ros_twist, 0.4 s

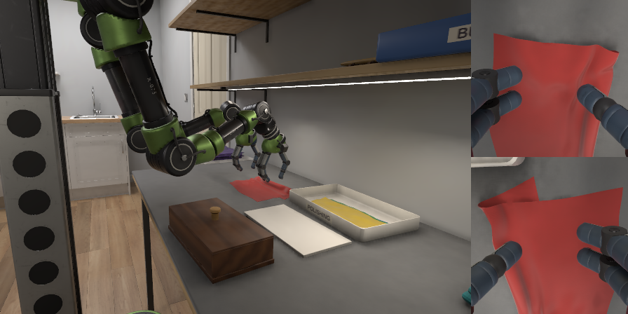R 587 -85 875, 2 0 -100, -100 2 -2, 45, tips 0 -32 145, 12 31 147, -12 31 146. L 579 101 873, 1 0 -100, 100 -2 1, 46, tips 0 32 145, 12 -31 147, -12 -31 147. Base. Camera 7 -920 1147, 45 87 -20, 89 -45 1

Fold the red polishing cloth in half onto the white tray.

right_twist: {linear: {x: -0.050, y: 0.008, z: -0.033}, angular: {x: 0.00, y: 0.04, z: 0.00}}
right_gripper: {position: 0.046}
right_thumb: {thumb_x: 0.000, thumb_y: 0.000, thumb_z: 0.000}
right_index: {index_x: 0.000, index_y: 0.000, index_z: 0.000}
right_middle: {middle_x: 0.000, middle_y: 0.000, middle_z: 0.000}
left_twist: {linear: {x: -0.031, y: 0.002, z: -0.028}, angular: {x: 0.00, y: 0.02, z: 0.01}}
left_gripper: {position: 0.046}
left_thumb: {thumb_x: 0.000, thumb_y: 0.000, thumb_z: 0.000}
left_index: {index_x: 0.000, index_y: 0.000, index_z: 0.000}
left_middle: {middle_x: 0.000, middle_y: 0.000, middle_z: 0.000}
cmd_vel: {linear: {x: 0.000, y: 0.000}, angular: {z: 0.000}}
